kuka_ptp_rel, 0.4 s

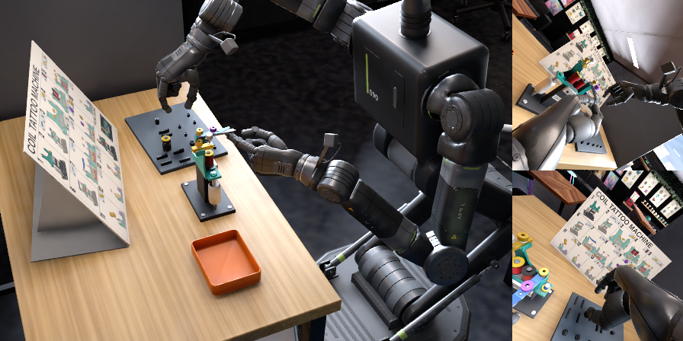R joints 129 38 -103 105 78 -76 71, 548 -136 1014, 3 0 -100, 100 -4 3, 16, tips 15 25 124, 15 69 125, 7 43 74, -10 42 65, -21 38 59. L joints 16 13 -23 131 49 -38 72, 416 -34 976, 0 -99 13, -100 0 -1, 0, tips 33 -78 95, 28 -110 121, 6 -40 64, -10 -38 59, -22 -38 54. Torso joints 192. Base. Camera 916 1040 1798, -34 -71 -62, -90 43 0

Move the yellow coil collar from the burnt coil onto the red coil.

R: PTP_REL {A1 -3.76, A2 8.59, A3 -4.84, A4 6.07, A5 -7.22, A6 5.54, A7 0.17}
R: GRIP(16.2)
R: SET_ring({ring_x 0.0, ring_y -0.8, ring_z 0.9})
